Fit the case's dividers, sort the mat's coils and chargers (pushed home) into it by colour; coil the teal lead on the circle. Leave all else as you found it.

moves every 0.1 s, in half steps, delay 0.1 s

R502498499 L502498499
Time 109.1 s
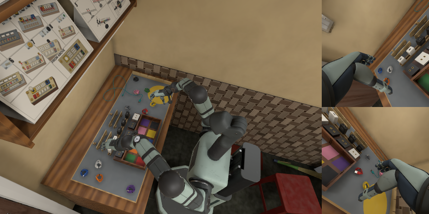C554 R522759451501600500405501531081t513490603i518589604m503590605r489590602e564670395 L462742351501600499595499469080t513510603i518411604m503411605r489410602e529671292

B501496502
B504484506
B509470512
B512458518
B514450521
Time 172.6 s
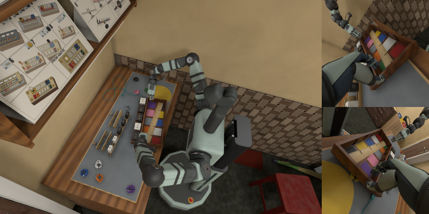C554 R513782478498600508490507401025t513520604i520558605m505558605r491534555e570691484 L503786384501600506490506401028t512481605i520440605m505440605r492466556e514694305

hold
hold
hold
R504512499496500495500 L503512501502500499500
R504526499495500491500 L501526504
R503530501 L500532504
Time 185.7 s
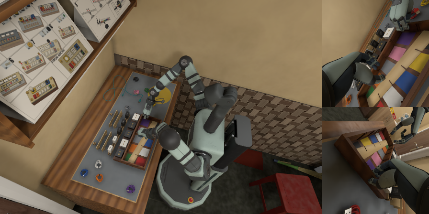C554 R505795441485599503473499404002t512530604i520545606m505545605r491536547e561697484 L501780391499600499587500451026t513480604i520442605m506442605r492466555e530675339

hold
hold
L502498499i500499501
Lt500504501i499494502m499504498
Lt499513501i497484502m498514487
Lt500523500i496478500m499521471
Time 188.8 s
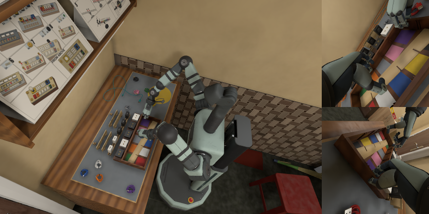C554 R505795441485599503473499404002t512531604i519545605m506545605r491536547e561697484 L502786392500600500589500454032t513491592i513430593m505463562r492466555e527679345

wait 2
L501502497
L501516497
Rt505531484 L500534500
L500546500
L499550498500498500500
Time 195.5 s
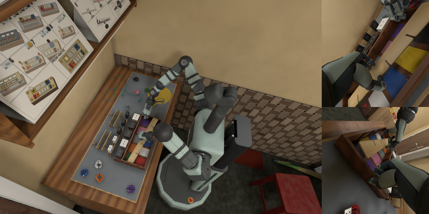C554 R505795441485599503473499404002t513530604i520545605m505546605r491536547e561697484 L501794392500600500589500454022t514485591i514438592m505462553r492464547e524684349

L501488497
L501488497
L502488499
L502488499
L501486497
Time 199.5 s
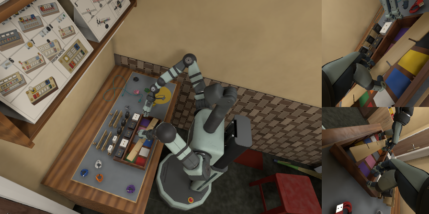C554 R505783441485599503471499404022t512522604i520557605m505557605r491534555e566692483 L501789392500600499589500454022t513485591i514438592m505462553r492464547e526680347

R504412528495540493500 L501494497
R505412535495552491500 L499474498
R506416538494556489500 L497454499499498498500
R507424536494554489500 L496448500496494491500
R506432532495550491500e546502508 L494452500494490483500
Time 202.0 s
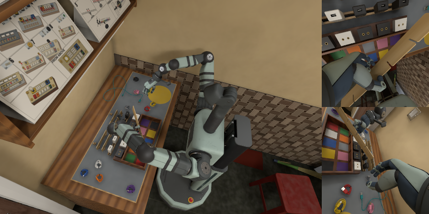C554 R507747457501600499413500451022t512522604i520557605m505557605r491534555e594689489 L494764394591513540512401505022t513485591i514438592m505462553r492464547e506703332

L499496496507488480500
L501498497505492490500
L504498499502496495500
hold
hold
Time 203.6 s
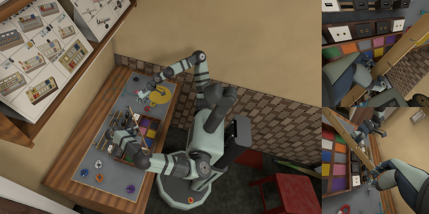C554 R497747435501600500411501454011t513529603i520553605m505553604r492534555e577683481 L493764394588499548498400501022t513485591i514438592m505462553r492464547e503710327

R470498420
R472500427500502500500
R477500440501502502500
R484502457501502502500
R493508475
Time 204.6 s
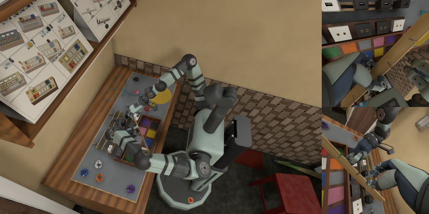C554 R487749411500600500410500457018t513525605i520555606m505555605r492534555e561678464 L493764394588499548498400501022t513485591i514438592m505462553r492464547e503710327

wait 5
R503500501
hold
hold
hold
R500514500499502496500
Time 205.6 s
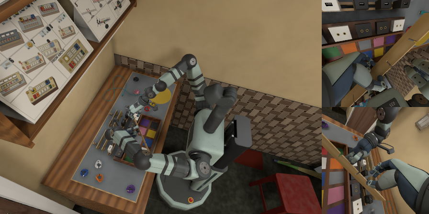C554 R487750411500600500410500457018t513525605i520555606m505555605r492534555e561678464 L493764394588499548498400501022t513485591i514438592m505462553r492464547e503710327

R498530501498502494500
R498534501499502496500
R500530500
R504526499
R506524498
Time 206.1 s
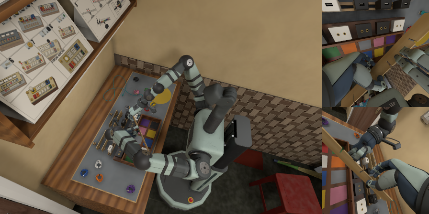C554 R486757411503600499409502458018t513525605i520555606m505555605r492534555e557680464 L493764394588499548498400501022t513485591i514438592m505462553r492464547e503710327

R504514499 L502498499
R502504499
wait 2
Rt500503500i500497500m500498500
Rt500506500i500494500m500495500
Ri500494500
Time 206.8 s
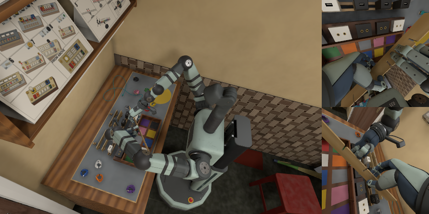C554 R487760411503600499409502458015t513526605i520553606m505554605r492534555e556681464 L493764394588499548498400501022t513485591i514438592m505462553r492464547e503710327

Rt500506500i500493500m500495500
Rt500505500i500493500m500495500
Rt500505500i500493500m500495500
Rt500505500i499496499m500495500
Rt500501500i499498499m500495500
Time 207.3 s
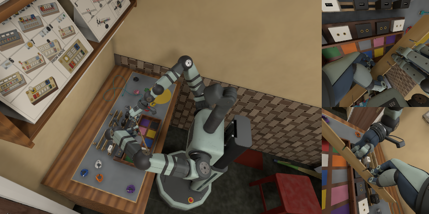C554 R487760411503600499409502458001t513532605i521545607m505546606r492534555e556681464 L493764394588499548498400501022t513485591i514438592m505462553r492464547e503710327

Rt501515494i498492497m500495497r500500499
Rt503527487i496487495m499491494r500500497
Rt505536479i495483492m499488491
Rt505534480
Ri497481491m500487492r500500498
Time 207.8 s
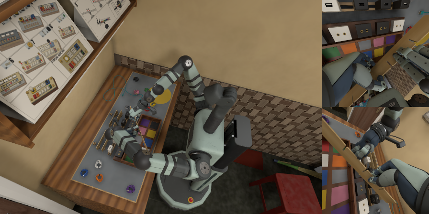C554 R487760411503600499409502458000t512534605i519544606m504544604r492534553e556681464 L493764394588499548498400501022t514485591i514438592m505462553r492464547e503710327

Rr500500498
Rt504533481r500500498
hold
Rr500500498
Lt500490497i501510497
Lt500497499i500503499
Rr500501498 Lt500501500i500499500
hold
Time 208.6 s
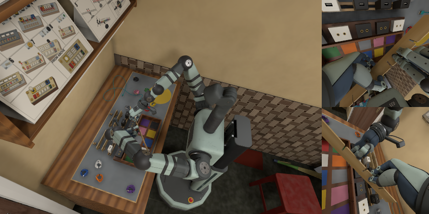C554 R487760411503600499409502458000t513534605i521544606m505544604r492534549e556681464 L493764394588499548498400501022t513485591i514438592m505462553r492464547e503710327

Lt500502500i500499500
Lt500503500i500496500m500501503r500501503
Ri494482491r500501499 Lt499506501i499493500m500501506r500501504
Lt499509505i499490504m500502506r500501504
Lt500509508i500492507m500500505r500501504
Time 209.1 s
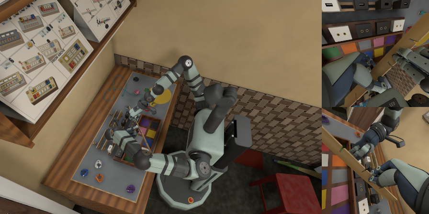C554 R487760411503600499409502458000t513534605i521543606m505544605r492535547e556681464 L493764394588499548498400501027t513489591i513434592m505463556r492465550e503710327

Lt500506506i500495506m500500504r500501504
Lt500503503i500496504
Lr500500502
Lr500500501
hold
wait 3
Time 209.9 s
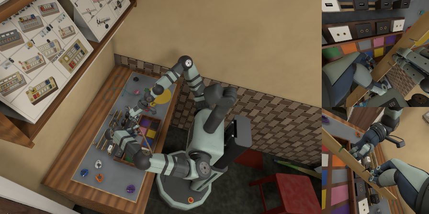C554 R487760411503600499409502458000t513534605i521543606m505544605r492536546e556681464 L493764394588499548498400501042t513498599i513423600m505463562r492466555e503710327

hold
L499500498
L481500488
L461500476501500502500
L450498463500502506500
L449498455499504513500
L458498439497510531500
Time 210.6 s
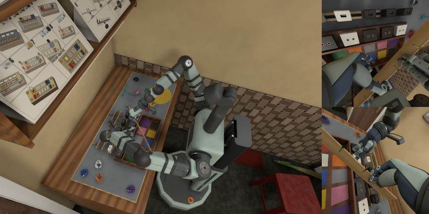C554 R487760411503600499409502458000t513534605i521543606m505544605r492536546e556681464 L485764390588501547500400501042t513498599i513423600m505463562r492466555e503710330

L469496424493518550500
L476494419492520559500
R504498499 L481496422491520561500
L482496423492522563500
L483496425492522563500
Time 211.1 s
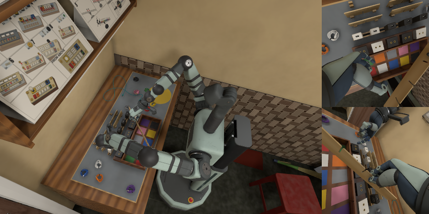C554 R487760411503600499409502458000t513534605i521543606m505544605r492536546e556681464 L476765369585542532543410503042t513498599i513423600m505463562r492466555e511694325

L485496427491522561500
R504500499498502501500 L487496426491522561500
R515506499499514503500e499502503 L485498427491520561500e550460447
R527514498501526504500 L484498425491520561500
R533520498501532504500 L486498422492522563500
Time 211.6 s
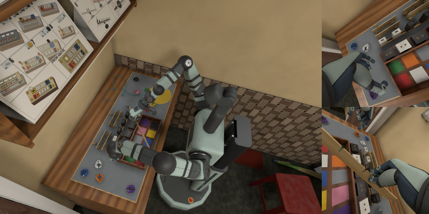C554 R488761411502600498407501462000t513534605i521543606m505544605r492536546e556682464 L470766348551585513586449495042t513498599i513423600m505463562r492466555e525678311

R535520497501534504500t506534480 L487500421493522560500
R533520498501536504500 L488502428492518552500
R532518499500534504500 L489502442495512543500
R533520498500534504500 L492500469497506525500
R534520500501534504500
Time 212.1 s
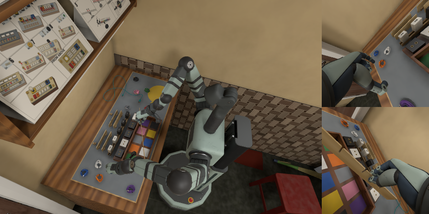C554 R496766411498600499400498493000t513535605i521543606m505544605r492536546e556677456 L465767328504600501598496480042t513498599i513423600m505463562r492466555e538676294

R534522500501534504500
R534526500500534504500 L503498501500500500500
R528534500499528503500
R519538499501520502500
R511534500
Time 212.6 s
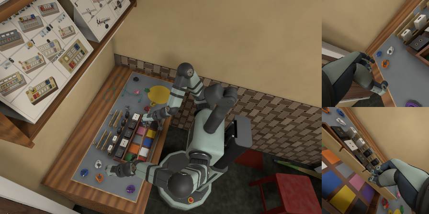C554 R504773411494600501403494524000t513535605i521543606m505544605r492536546e552674438 L465767327501600500598499479042t513498599i513423600m505463562r492466555e539676293

R504524500
R503516503
R503508503
hold
hold
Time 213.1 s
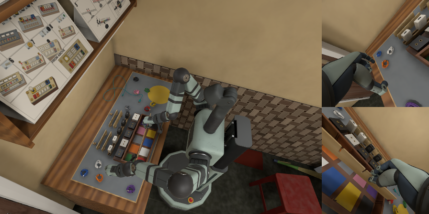C554 R505780411493600503404493528000t513535605i521543606m505544605r492536546e547677433 L465767327501600500598499479042t513498599i513423600m505463562r492466555e539676293

hold
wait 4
L501498504
hold
L503498503
hold
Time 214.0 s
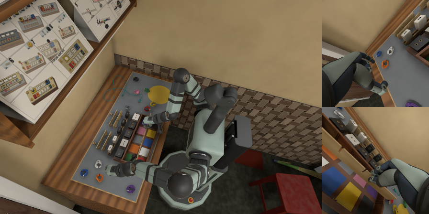C554 R505780411493600503404493528000t513535605i521543606m505544605r492536546e547677433 L465767327501600500598499479042t513498599i513423600m505463562r492466555e538676293

hold
R502506499496508501500
R502512499494512500500e484514497
R503510501496510500500
R501506502496506500500
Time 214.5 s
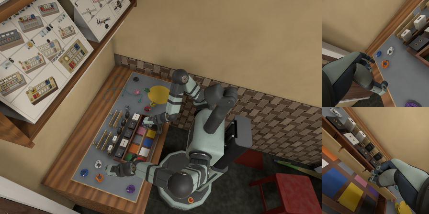C554 R505781410494600500406494534000t513535605i521543606m505544605r492536546e546678432 L465767327501600500598499479042t513498599i513423600m505463562r492466555e538676293

hold
Rm499487493
hold
hold
R505504502501500502500
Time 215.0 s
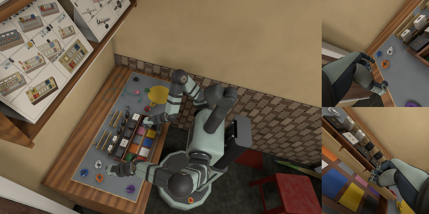C554 R505782410494600499407494535000t513535605i521543606m505545605r492536546e545679432 L465767327501600500598499479042t513498599i513423600m505463562r492466555e538676293

R505508502
R503510503
R501508504
R504506505
R504504505
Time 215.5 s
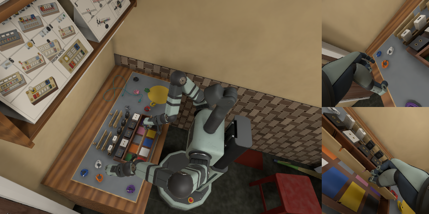C554 R505784411493600500407494535000t513535605i521543606m505545605r492536546e544680431 L465767327501600500598499479042t513498599i513423600m505463562r492466555e538676293

R503502503
hold
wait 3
R501500502
R501500502501502502500
R503502501
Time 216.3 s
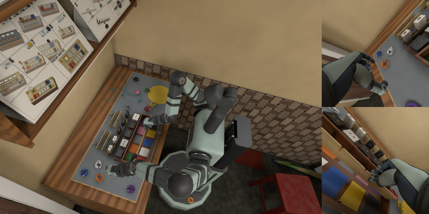C554 R505785411493600500407494535000t513535605i521543606m505545605r492536546e543681431 L465767327501600500598499479042t513498599i513423600m505463562r492466555e538676293

R503502501502500499500
R503502501
R503504501504500499500
R502504499
R503504501502500499500
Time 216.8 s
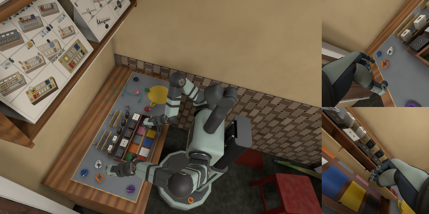C554 R505786411493600502407493536000t513535605i521543606m505545605r492536546e542682428 L465767327501600500598499479042t513498599i513423600m505463562r492466555e538676293

R503502501
hold
hold
R503502501503500501500
R503506501
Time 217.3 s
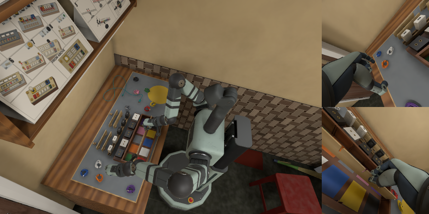C554 R505786411494600503407493536000t513535605i521543606m505545605r492536546e542682428 L465767327501600500598499479042t513498599i513423600m505463562r492466555e538676293

R502508499503502501500
R503508501502502499500
R503504501502500499500
hold
hold
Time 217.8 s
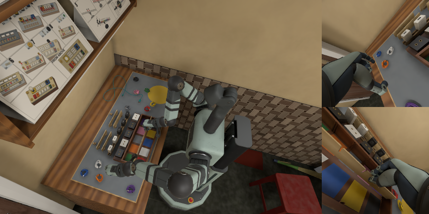C554 R505788411494600505407492536000t513535605i521543606m505545605r492536546e541684424 L465767327501600500598499479042t513498599i513423600m505463562r492466555e538676293

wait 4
R503498503
hold
hold
hold
R503508503498500501500
R503514503
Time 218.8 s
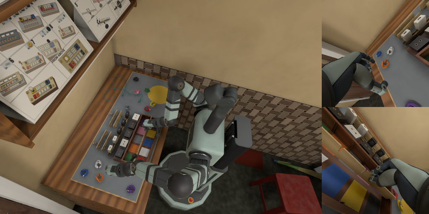C554 R505788411494600505407492536000t513535605i521543606m505545605r492536546e541683424 L465767327501600500598499479042t513498599i513423600m505463562r492466555e538676293

R504518505
R504522505
R504520505
R501512504
R503506503
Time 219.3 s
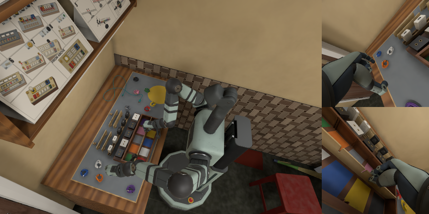C554 R505793411493600505407492536000t513535605i521543606m505545605r492536546e538687423 L465767327501600500598499479042t513498599i513423600m505463562r492466555e538676293

hold
R503502503
hold
hold
R503500501
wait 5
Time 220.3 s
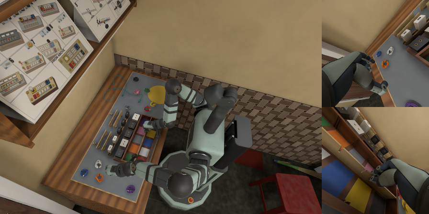C554 R505793411493600505407492536000t513535605i521543606m505545605r492536546e538688422 L465767327501600500598499479042t513498599i513423600m505463562r492466555e538676293

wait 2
Rt504525488i495487494m500490495
Rt501508498i499496499m500497499
Rt500499500i499500500m499500500
Ri499501500m499501500
Rt500500499
Rt500500499i500504501m500501500
R503498501t500498500i501506501m500504500
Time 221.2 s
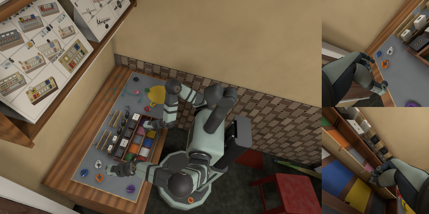C554 R505793411493600505407492536001t513532605i521544606m504546606r492536546e538688422 L465767327501600500598499479042t513498599i513423600m505463562r492466555e538676293

Rt500494500i500511499m500507500r500499503
Rt500493500i499511499m500507500r500499504
Rt500495500i499508499m501504500r500499504
Rt500498500i499502500m501501500r500499505
Ri500498500r500499505
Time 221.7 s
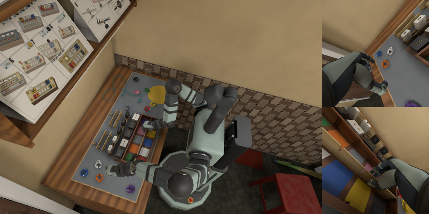C554 R505793411493600505407492536016t513526605i520555606m505554606r492535550e538688422 L465767327501600500598499479042t513498599i513423600m505463562r492466555e538676293

hold
Rr500500502
R503494501
R503474501
R501452504
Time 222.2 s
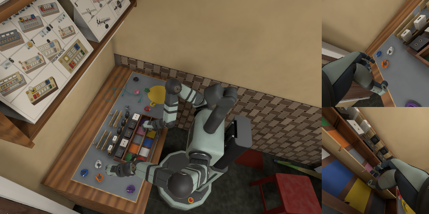C554 R505793411493600505407492536015t513525605i520553606m505553606r492534555e538687423 L465767327501600500598499479042t513498599i513423600m505463562r492466555e538676293

R496432506
R482426509498498501500
R453444516
R423468523499496498500
R408486528499496496500
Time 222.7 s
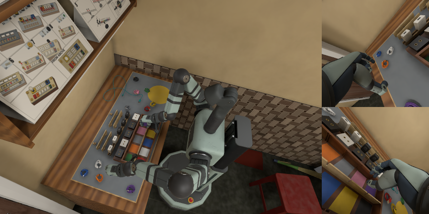C554 R500777413493600504407492535015t513525605i520553606m505553605r492534555e547677433 L465766327501600500598499479042t513498599i513423600m505463562r492466555e538676293

R404494530499496496500
R404498530499496496500
R406498529497496497500e470538522
R407498531497496499500e468542516
R409500530499496498500
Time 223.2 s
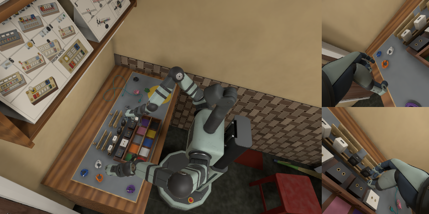C554 R474776420498600502405497532015t513525605i520553606m505553605r492534555e541685442 L465767327501600500598499479042t513498599i513423600m505463562r492466555e539676293

R416506525499496498500
R429514521497496499500
R453526516
R476532509
R491528505
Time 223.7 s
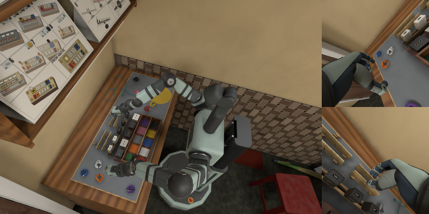C554 R453779426500600500404500528015t513525605i520553606m505553605r492534555e533696441 L465767327501600500598499479042t513498599i513423600m505463562r492466555e539676293

R498520501
R502512499
R503504501500500500500
hold
R503500501
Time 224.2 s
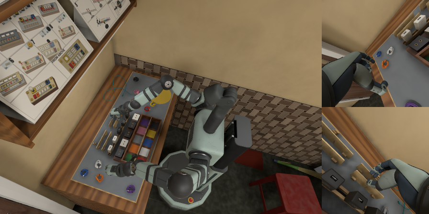C554 R451785427500600500404500528015t513525605i520553606m505553605r492534555e531700441 L465767327501600500598499479042t513498599i513423600m505463562r492466555e539676293

hold
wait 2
R499510509
R497522516
R499530515
R505532507
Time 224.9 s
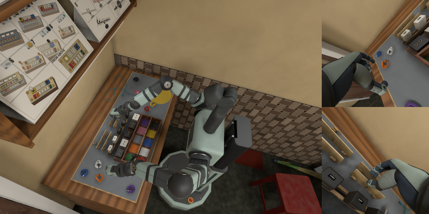C554 R450787428500600500404500528015t513525605i520553606m505553605r492534555e530701441 L465767327501600500598499479042t513498599i513423600m505463562r492466555e539676293

R506532500
R506528498
R506516500
R504504500
hold
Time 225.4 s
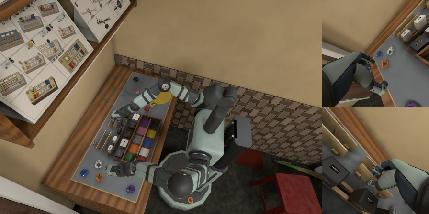C554 R451795428500600500404500528015t513525605i520553606m505553605r492534555e528706442 L465767327501600500598499479042t513498599i513423600m505463562r492466555e539676293

hold
Rt500504500i500495500m500496500
Rt500506500i500493500m500494500
Rt500506500i500493500
Rt500506500i500493500m500494500
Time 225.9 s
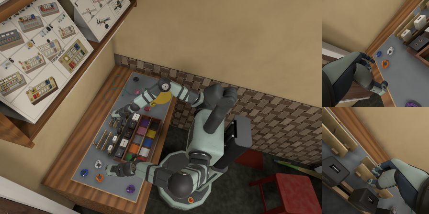C554 R451795428500600500404500528007t513529605i520548606m505549606r492534555e528706442 L465767327501600500598499479042t513498599i513423600m505463562r492466555e539676293

Rt500506500i500494500m500494500
Rt500506500m500494500
Rt501512495i498492497m499495497
Rt503525487i496488494m499491493r500500498
Rt505534479i495484492m498487490
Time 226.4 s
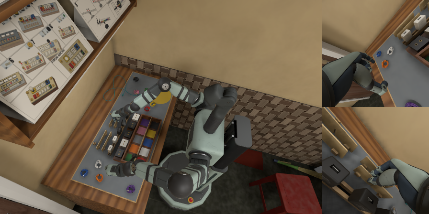C554 R451795428500600500404500528000t513532606i521542606m505543605r492534555e528706442 L465767327501600500598499479042t513498599i513423600m505463562r492466555e539676293

Ri495486492m499488492r500500497
Rt505534481i495484492m498487493
Ri495482491m498486492r500500498
Rt505532482r500500498
hold
Rm499485491r500500498
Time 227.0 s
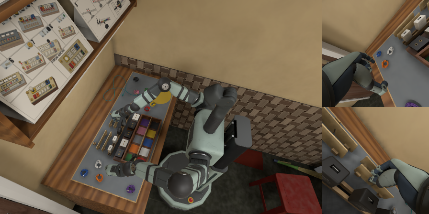C554 R451795428500600500404500528000t513534604i520543606m505544605r492534551e528706442 L465767327501600500598499479042t513498599i513423600m505463562r492466555e539676293

hold
R503486501r500501498
R503464501
R503444501
R505432502r500501499
R513430501500494500500
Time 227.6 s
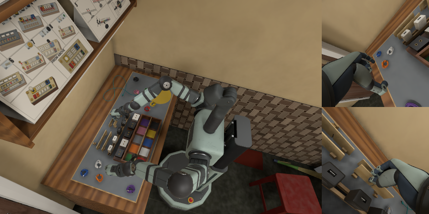C554 R451788428500600500404500528000t512534604i520543606m504544605r492535548e530701442 L465767327501600500598499479042t513498599i513423600m505463562r492466555e539676293

R531436497500482500500
R552454495498466501500
R573478494499450503500e551466573
R584492492500442504500e554478580
R586496489499440503500
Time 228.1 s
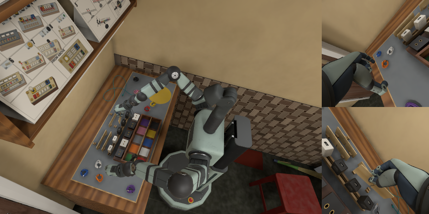C554 R461775427499600500400499504000t512534604i520543606m504544605r492536548e541689452 L465767327501600500598499479042t513498599i513423600m505463562r492466555e539676293

R584498490499440503500
R582500490499440503500
R582500490499440503500
R582500490499440503500
R584500490499438503500
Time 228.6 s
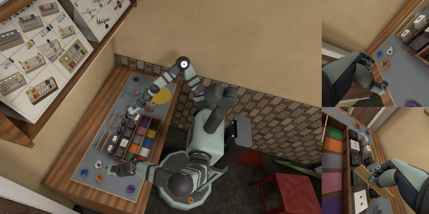C554 R484775424497600497414496449000t512534604i520543606m504544605r492536548e555687470 L465767327501600500598499479042t513498599i513423600m505463562r492466555e539676293

R584500490501438502500
R582500490501440502500
R581500489499444503500e527508526
R569506491499454503500e519510521
R551518494500466500500
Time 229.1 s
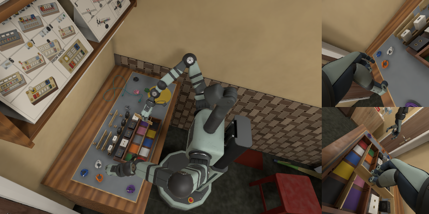C554 R507775421496600494456493411000t512534604i520543606m504544605r492536548e566688479 L465767327501600500598499479042t513498599i513423600m505463562r492466555e538676293

R531524497500480500500
R514522497500492500500
R504518499
R503510501
R501504502
